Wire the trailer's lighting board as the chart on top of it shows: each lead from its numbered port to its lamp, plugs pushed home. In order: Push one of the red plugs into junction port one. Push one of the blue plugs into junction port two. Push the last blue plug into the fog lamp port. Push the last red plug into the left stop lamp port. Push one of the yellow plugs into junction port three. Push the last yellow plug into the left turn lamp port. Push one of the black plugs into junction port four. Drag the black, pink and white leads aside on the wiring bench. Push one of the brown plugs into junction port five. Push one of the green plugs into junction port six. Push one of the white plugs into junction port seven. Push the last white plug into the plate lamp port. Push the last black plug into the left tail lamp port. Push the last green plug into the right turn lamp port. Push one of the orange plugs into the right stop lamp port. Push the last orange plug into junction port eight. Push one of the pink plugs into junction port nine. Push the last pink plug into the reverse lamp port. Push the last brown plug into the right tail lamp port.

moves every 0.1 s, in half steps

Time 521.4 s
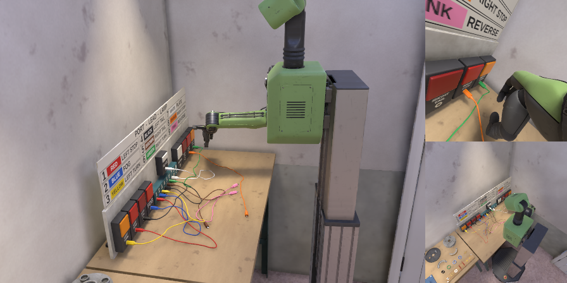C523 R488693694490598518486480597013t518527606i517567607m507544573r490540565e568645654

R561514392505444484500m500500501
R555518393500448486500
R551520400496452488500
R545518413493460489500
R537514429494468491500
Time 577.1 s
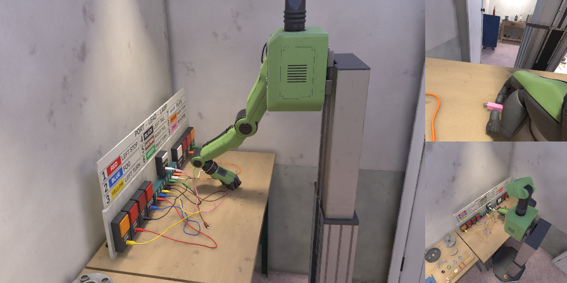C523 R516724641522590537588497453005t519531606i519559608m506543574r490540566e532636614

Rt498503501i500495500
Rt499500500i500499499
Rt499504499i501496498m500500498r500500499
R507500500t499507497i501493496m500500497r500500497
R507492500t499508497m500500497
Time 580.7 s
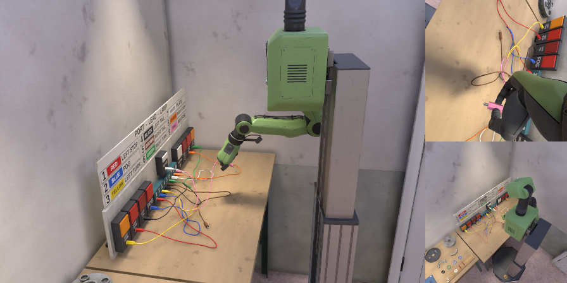C523 R511686622497576565433546442001t518535606i519555607m506545563r490543556e599636608

R459494531477564521500
R457498539478564519500t502511494i502490494r500500499
R457500546479564518500t502510495i502491495
R456502551479566518500
R455504552480566516500r500500501
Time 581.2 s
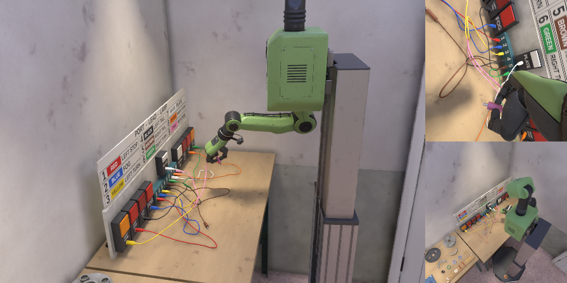C523 R500686633516589544404523488001t518534607i519556607m506545562r490543555e588637620

R457506553480566516500
R459508554482566517500i501490494
R460510555481564519500t501513493i501488493
R462514554481564519500t501512494i501489494
R464516553481566519500t501514492i502487492
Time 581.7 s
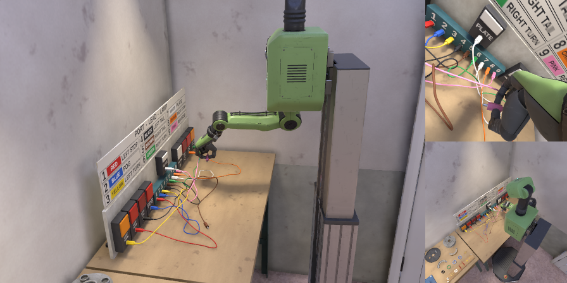C523 R489690646519597515411511545001t517534607i522556608m506545562r490544556e576637628

R467516553481566519500t502517491i500485491
R468518551483564520500t503518489i499484489
R469522549483564520500t504516491i502485491
R470524547482564522500t504518489i503483489
R470524545483564523500t504520488i503482488
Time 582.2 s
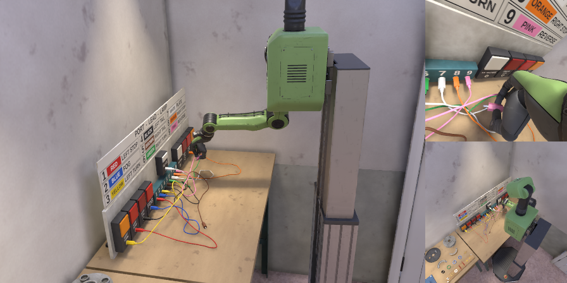C523 R479696658502599490452510587001t516534606i519555607m506545562r490544556e564636631

R471526543483566523500t505522486i504480486
R476522539483566523500
R479516534484564521500
R480514532486564522500
R480516532485564524500
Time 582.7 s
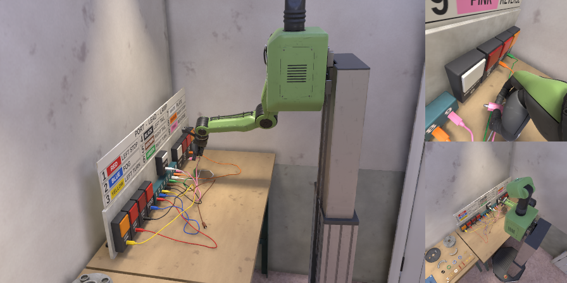C523 R471702667472594483508520598000t516535606i519555607m506545562r490544556e553636631

R479528527488550519500
R477544521490532512500
R480546513491516506500t504520488i504482488
R489536507t504522486i504480486
R496520502
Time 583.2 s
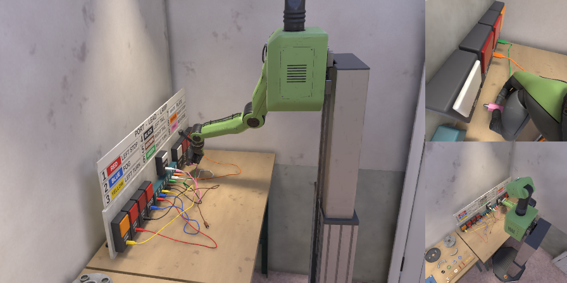C523 R465712672458589484532531590000t516535606i519555607m506545562r490544556e541634630

R500506500500500500500i504481487
Rt504517490i503484490r500500499
Rt503513493i502488493m500501499
Rt503511495i502490495
hold
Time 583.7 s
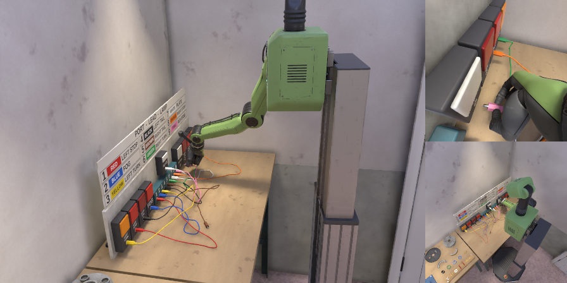C523 R465713672458589484532531590001t516534607i521555608m506546561r490543555e540634629

R496502502495508492500m500499501
R489502503490518486500
R483500501490516489500t503512494i496490494r500500501
R485500502t504511494
R488498504
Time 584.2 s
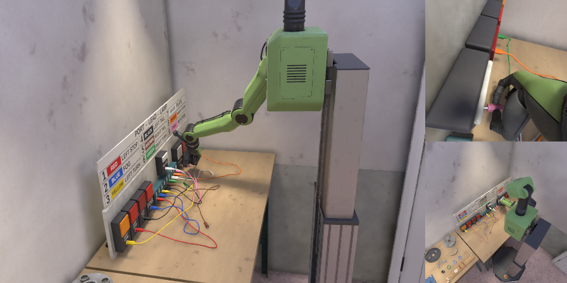C523 R462714673463591482542534584001t516534607i523555608m506545562r490543556e530629629

R489498503
R489498503498500499500
R485496502t503512493i499489493
R481496500499500502500t504515492i500487492
R478496501t504517491i500485490
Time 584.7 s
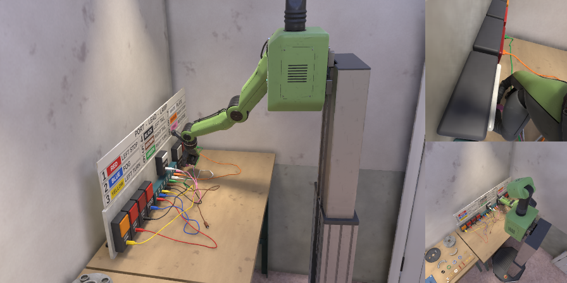C523 R460714673463591481543535583000t516535606i521555608m506545562r490544556e525627629

Rt505519489i501483488
Rt506521488i504482488
Rt507522486i504480486
hold
hold
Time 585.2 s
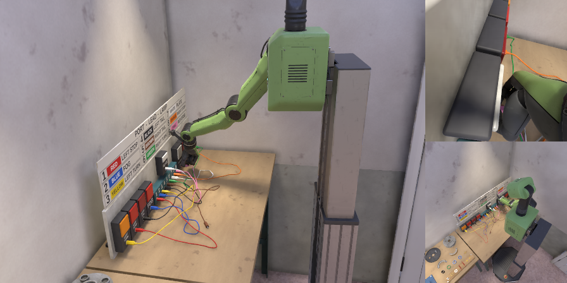C523 R459714673463591481543535583000t514535606i519555607m506545562r490544556e523626629

R486494500
R481492500
R478492501499498502500
R476492501
R474492500
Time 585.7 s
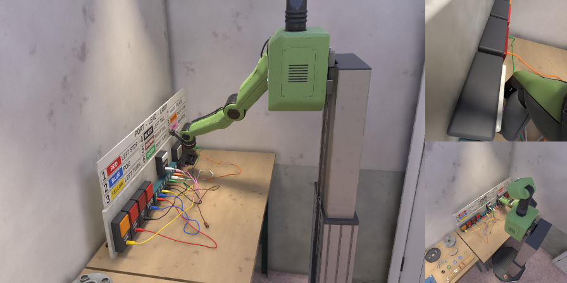C523 R458713673462591480542536583000t514536605i519555607m506545562r490544556e521625629

R477492500499500502500
hold
hold
R490496501t505513493i502487492
R499498502501500498500t501502499i500497499
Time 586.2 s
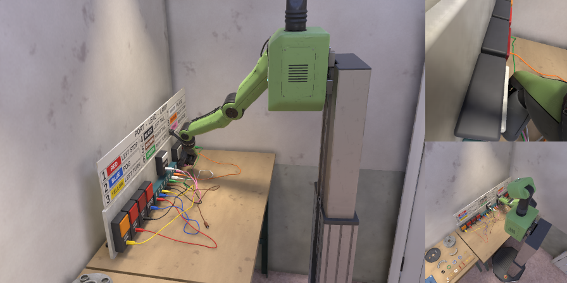C523 R458713673462590480543536583000t514536605i519556607m506545562r490544556e521624629

R499500502t500499500i500501500
R497500501t499497500i499502500
R502496501t500496501i500502500
R509490501503500499500t501493500i499506499m500500502r500499501
R520476506506500499500t502492501i498509499m500499506r500498505
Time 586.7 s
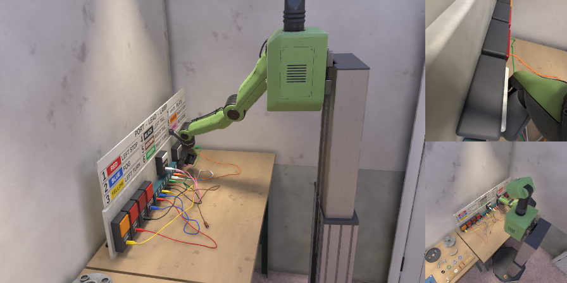C523 R458712673463591481543535583006t514531606i519560608m506545563r490543556e524626630

R532462506508500498500t503496500m500499508r500499505
R541448507513498499500i499503500m500499507r500499505
R551442506514494500500m500500506r500499505
R564454500519478507500t501501500r500499504
R576472488522460514500r500499504
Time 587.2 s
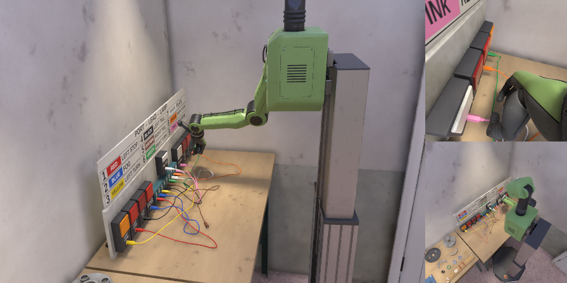C523 R471700676463593491537524590013t517527606i517567607m506544573r490541564e549634634

R585486478523446517500m500500501
R586494472521436516500
R587500467516432512500
R585504462512432510500
R589504456509432508500
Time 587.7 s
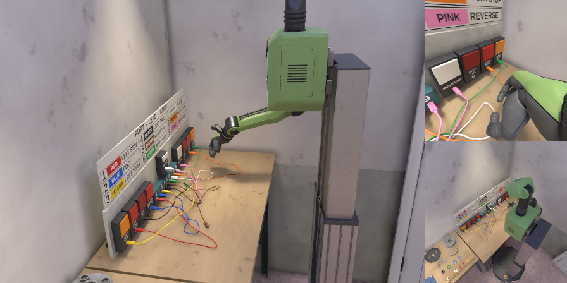C523 R494697668459590483478508597012t517528606i517567607m506543574r490540566e588625643

R593502454506430506500
R595498454502432504500
R596496452500434504500
R594494452495438504500
R590490458492446505500
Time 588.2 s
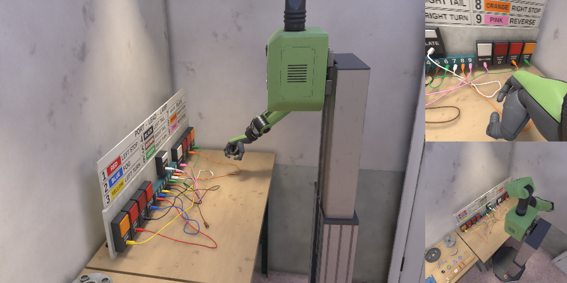C523 R520697655472589463425504566012t517528606i517567607m506543574r490540566e605604653

R578488466491456504500
R561490474493468503500
R535492486494482501500
R512496496
hold
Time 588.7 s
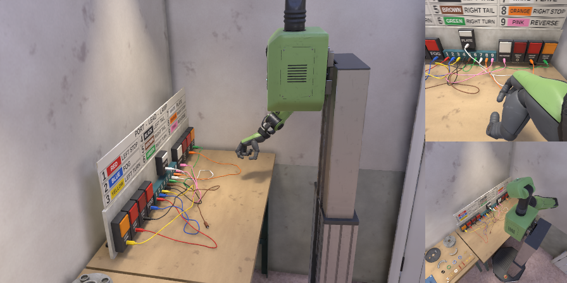C523 R533695648481586452411505545012t517528606i517567607m506543574r490540566e608595657

hold
hold
hold
R500500500 B499500504
B499500513
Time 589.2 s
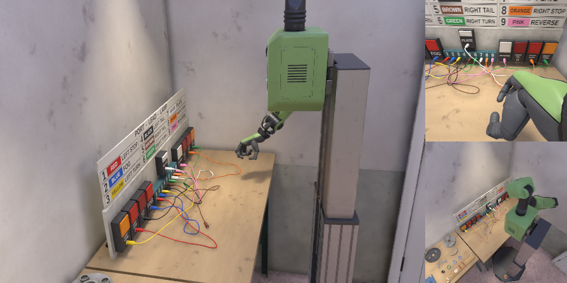C523 R533695648481586452410505544012t517528606i517567607m506543574r490540566e608595657

B498500524
B496500533
B495500542
R498498499 B495500551
B494500558
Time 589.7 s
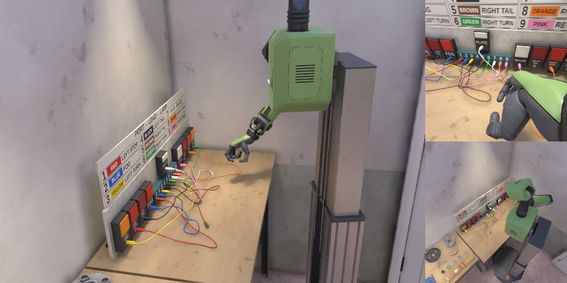C523 R520695640489586450405505530012t517528606i517567607m506543574r490540566e595595661

B493500564
B492499570
B492499574
R501500498 B492499577
B491499579
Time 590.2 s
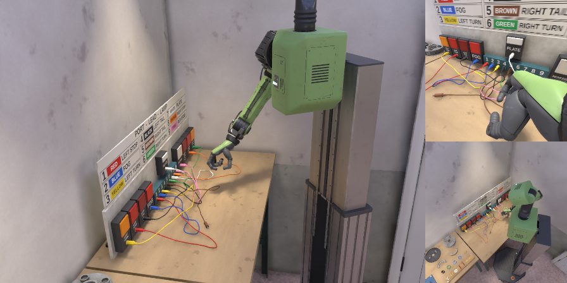C523 R502695621503586449400505502012t517528606i517567607m506543574r490540566e568595662

B491499579
B491499578
B492499577
B492499573
B493499568
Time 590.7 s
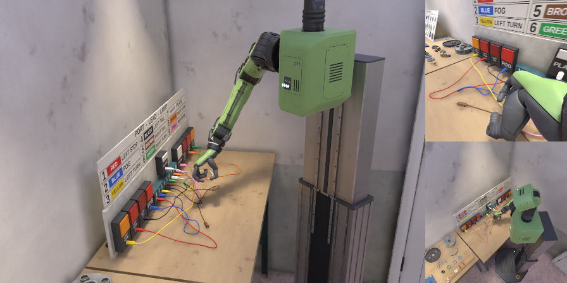C523 R489695596518586452404505473012t517528606i517567607m506543574r490540566e541595654

B493499563
B494499557
B495500549
B496500540
B496500531
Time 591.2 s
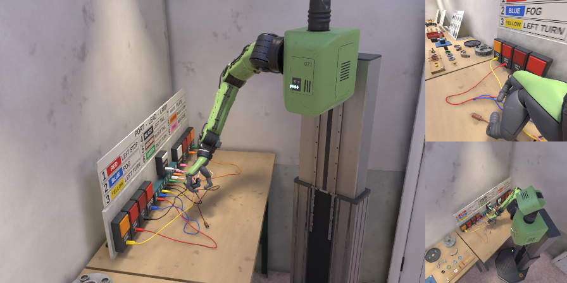C523 R485695579527586456411505455012t517528606i517567607m506543574r490540566e523595645

B498500522
B499500512
R501502503
hold
R500500500
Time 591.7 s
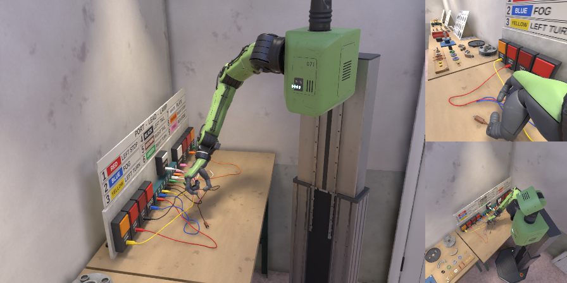C523 R484695576528586457412505453012t517528606i517567607m506543574r490540566e520595642

hold
hold
R503518492505506508500
R506538487510512514500
R510554480515516517500
R509564475518518516500
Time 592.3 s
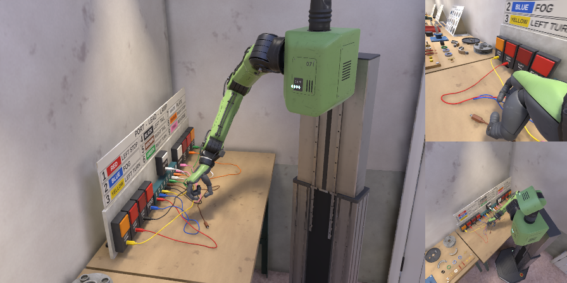C523 R485702574517590461408500460012t517528606i517567607m506543574r490540566e530605640

R507562478515514510500
R503552483510508506500
R502540489505504503500
R501526494502504501500
R502512497
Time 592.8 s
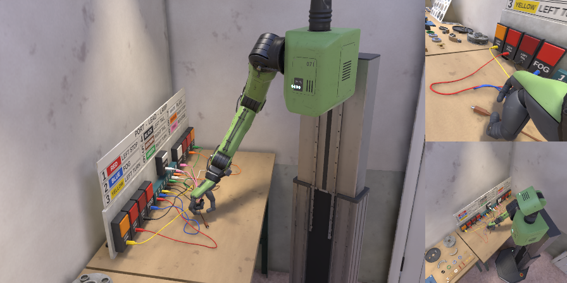C523 R486715570509594467405498468012t517528606i517567607m506543574r490540566e541619631

R501504498
hold
hold
R504502490502498501500
R507504481
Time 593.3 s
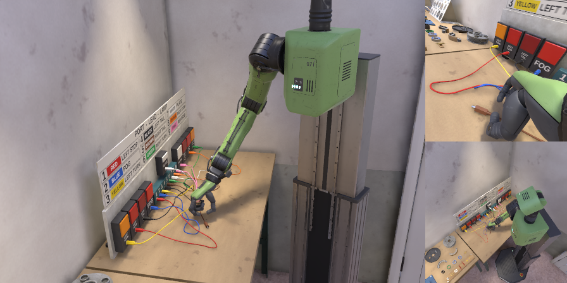C523 R486716569509594468405498467012t517528606i517567607m506543574r490540566e541620630

R509508478501500503500
R508512476
R506518483
R505522489502500501500
R501522494502500501500
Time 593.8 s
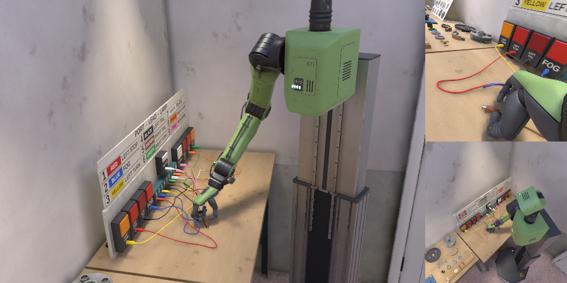C523 R488720564507595469406496467012t517528606i517567607m506543574r490540566e545625625

R501522498502502501500
R500518500
R500512500
R500506500
hold
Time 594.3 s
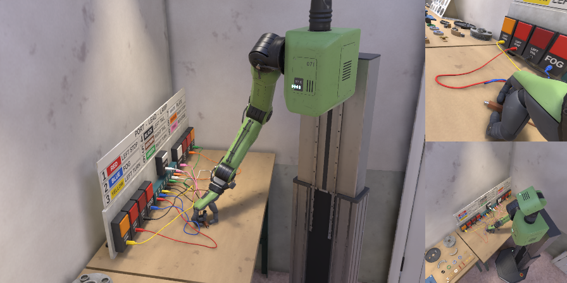C523 R488724564506595469405496468012t517528606i517567607m506543574r490540566e546628622

hold
R499504502t500503500i500496500
Rt500504500i501495500
R500504500t500504501
R498504499i501495500
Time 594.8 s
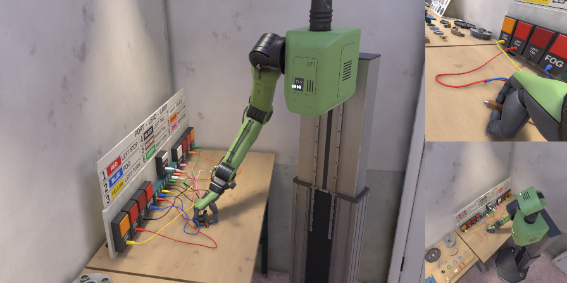C523 R488724564506595469405496468007t518531605i518562608m506543574r490540566e546628621

Rt499502501i500495500
Rt499502501i500495500
Rt499503501i500495500
Rt499500500i500499499
R497498501t500503499i501497498m500500499r500500498
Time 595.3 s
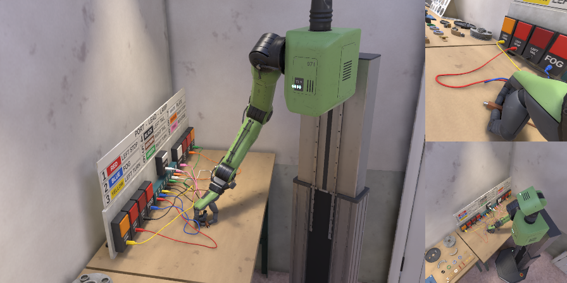C523 R488724564506595469405496468003t518532606i518558608m506543574r490540566e546628622

R498492499t500506497i501494496m500500497r500500497
R498482499498498499500t501505497i501495497
R500472500t500504499i500496499m500500497r500500497
R502466501498498499500t500502499m500500497r500500497
R500464500498496499500m500500497
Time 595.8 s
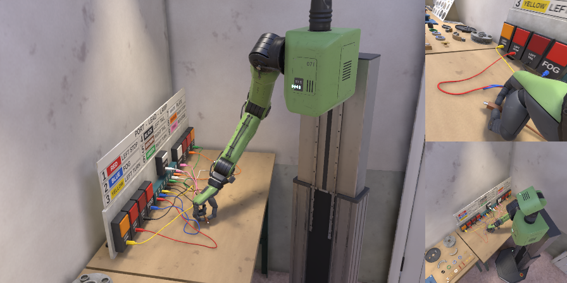C523 R488718564508595469406497467001t518534606i518557608m507544569r490540561e545624626

R500470500498496499500m500500497r500500497
R501478498t500503498i501496498m500500497
R503488499
Rm500501498r500501499
hold
hold
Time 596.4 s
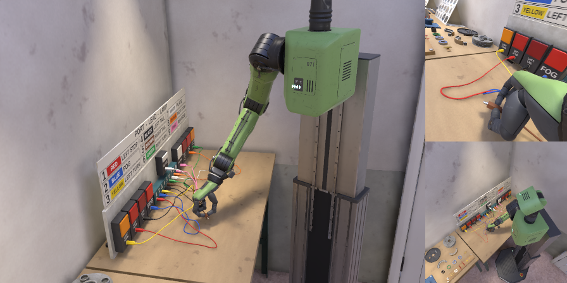C523 R488714564508594468406497466001t518534606i519557608m507544565r490541559e543621629

R518492497498496499500t500506497i501493497r500501500
R538484496497494498500t501509496i502490495r500501499
R557478496497492498500t501510495m500500499r500501498
R572474498495490497500t501511495i502489494m500500498
R581474503496492495500
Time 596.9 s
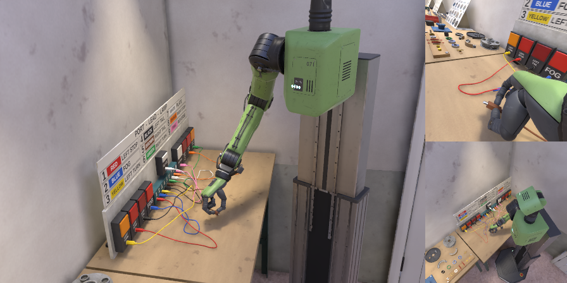C523 R500709563512593466408497460001t518534606i520556608m507545564r490542557e549617633

R579478509498494492500t501512494i501488493r500501499
R567480514500496493500
R551484513499498494500i501489494
R528490508t501511494i502490494
hold
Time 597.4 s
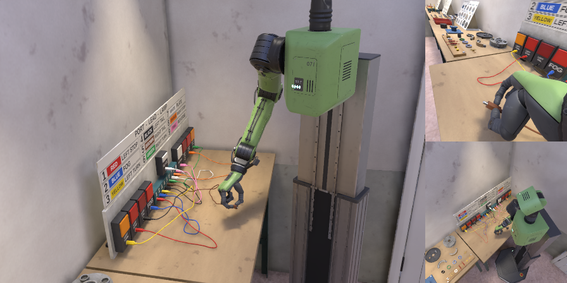C523 R516705565518592466410502457001t518534607i521556609m507545563r490543556e558611637

Ri499489493
hold
hold
R500500500500500500500
hold
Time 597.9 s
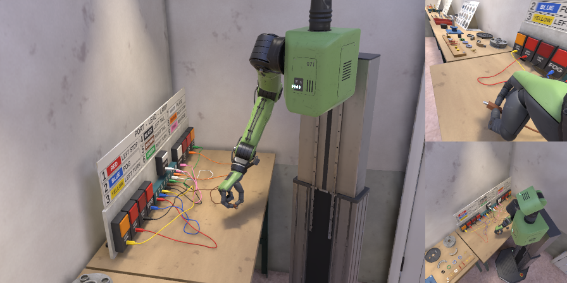C523 R516705566518592466410502457001t518534607i518556609m507545563r490543556e558610637

R500500500 B500500498
B501500490
B502500478
B502500466
B503500455
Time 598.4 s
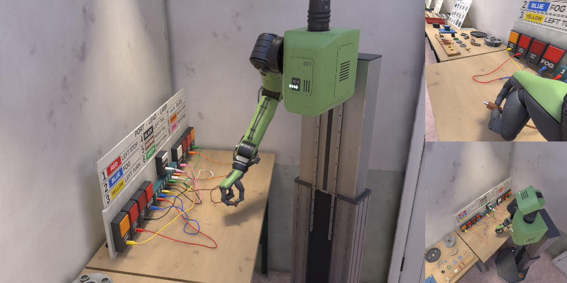C523 R516705571515592464407502464001t518534607i519556609m507545563r490543556e563610639

B504500445
B505500437
R500500500 B505500431
B505500427
B505500424
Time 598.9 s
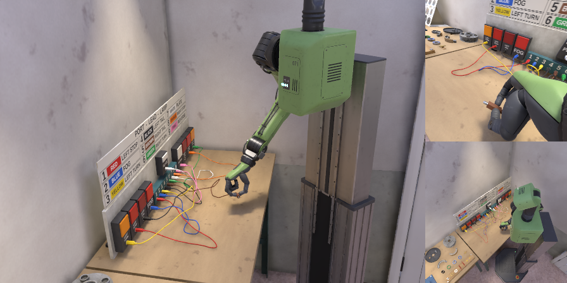C523 R521705587506592462401502489001t518534607i519556609m507545563r490543556e582610641

R502500501 B505500423
B506500425
B506500428
B505500433
B504500441
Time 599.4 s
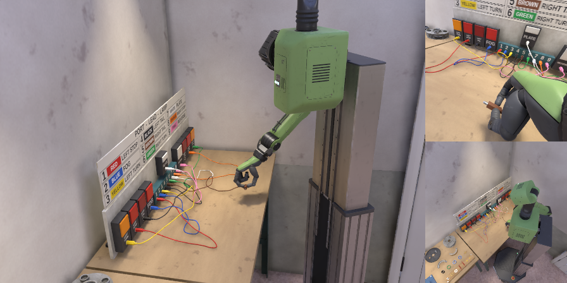C523 R530705603495592461401502516001t518534607i519556609m507545563r490543556e604610638

B503500450
B503500460
B502500471
B501500483
R497500498
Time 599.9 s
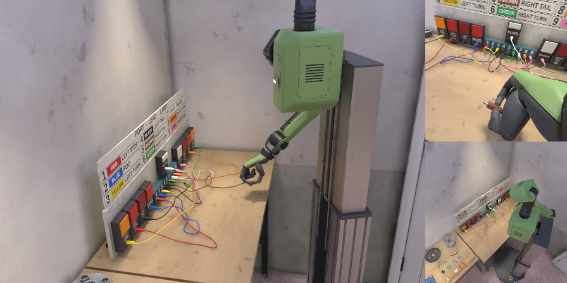C523 R536705609491592462404502528001t518534607i519556609m507545563r490543556e615610635

hold
hold
R493496515505498496500 B500500500
R487490532509496489500
R480484547514494485500
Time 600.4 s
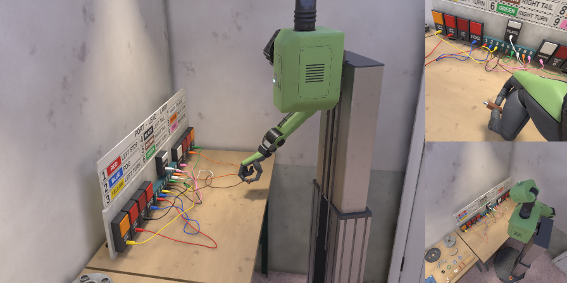C523 R534704613496594467404505526001t518534607i519556609m507545563r490543556e612609639

R474480560520496484500
R467476567523498482500
R461474570525504483500
R453476572526514485500t502512493
R446480575525522490500t502515492i503487492
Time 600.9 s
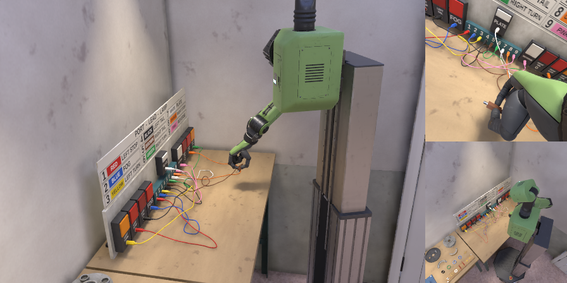C523 R524697634510599488407514533001t518534607i519556609m507545563r490543556e597602656

R443482580526532493500t502517490i503485490
R438484584525542497500t503519488i504483488
R437486586522550502500t503521487i504481487
R438488584520554506500t503523485i505480485
R442488582519554507500
